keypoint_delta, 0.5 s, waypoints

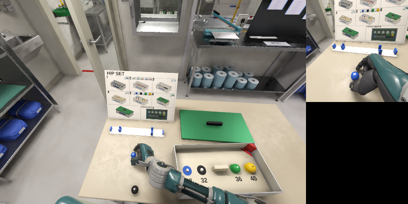R -98 675 244, -64 76 9, 14 1 99, 26, tips 15 18 124, 15 75 126, 7 43 74, -10 41 66, -21 39 60. Base. Camera 692, 0 74 67, 100 0 0

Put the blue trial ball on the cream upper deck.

R501501500500500508498500491t500506500i500494500m500500499r500500499l500500500 B500500500
